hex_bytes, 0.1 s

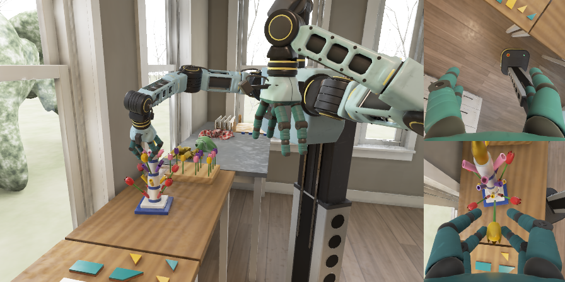R -232 318 992, -2 89 45, 98 10 -15, 40, tips 19 -28 131, 19 28 131, -19 18 132, -19 -19 132. L 141 156 589, 0 100 0, -30 0 96, 112, tips 19 66 131, 19 -66 131, -19 -66 131, -19 66 131. Base. Camera 604, 0 26 97, 100 -1 0

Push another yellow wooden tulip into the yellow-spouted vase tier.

8117FD856800800800A2C8008008008008008008008008008008008007FE8057FE800800800000800800800800800800800800800800800800800800800
